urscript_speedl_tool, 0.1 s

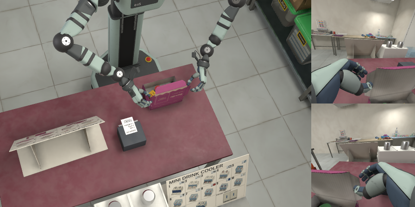R 154 1718 860, 79 60 12, 16 -1 -99, 23, tips 13 22 104, 18 58 105, 3 58 105, -11 58 102. L 365 1719 940, -67 60 -43, -54 1 84, 23, tips 13 -23 104, 18 -57 105, 3 -59 105, -10 -58 102. Base. Camera 1876, 10 90 44, 99 -11 0

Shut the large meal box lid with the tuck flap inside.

speedl(in_tool([0.001, -0.004, 0.019, -0.18, 0.03, 0.04]), a=5) # right
rq_move(195) # right
set_thumb([0.001, 0.040, -0.003]) # right
set_index([0.000, -0.027, -0.001]) # right
set_middle([0.000, -0.021, -0.002]) # right
set_ring([0.000, -0.037, 0.000]) # right
speedl(in_tool([-0.002, 0.009, 0.019, 0.12, 0.06, -0.03]), a=5) # left
rq_move(195) # left
set_thumb([0.001, -0.032, 0.008]) # left
set_index([0.000, 0.038, 0.009]) # left
set_middle([0.000, 0.026, 0.006]) # left
set_ring([0.000, 0.037, 0.000]) # left
set_base([0.000, 0.000, 0.00])
